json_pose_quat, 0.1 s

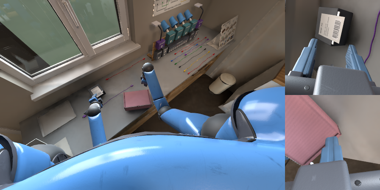R 568 -118 178, 9 2 -100, 82 -57 7, 0. L 510 302 168, 78 20 -59, -52 -34 -79, 53. Base. Camera 95 -10 875, 47 -8 -88, -16 -99 0
{"right": {"position": [0.568, -0.118, 0.178], "rotation": [0.014, 0.884, 0.464, 0.046], "gripper": 0.000}, "left": {"position": [0.510, 0.302, 0.168], "rotation": [0.326, -0.756, 0.476, -0.311], "gripper": 0.053}, "base": [0.000, 0.000, 0.000]}

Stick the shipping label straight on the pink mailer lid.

{"right": {"position": [0.573, -0.112, 0.179], "rotation": [0.027, 0.863, 0.503, 0.046]}, "left": {"position": [0.511, 0.304, 0.169], "rotation": [0.329, -0.756, 0.473, -0.311]}}
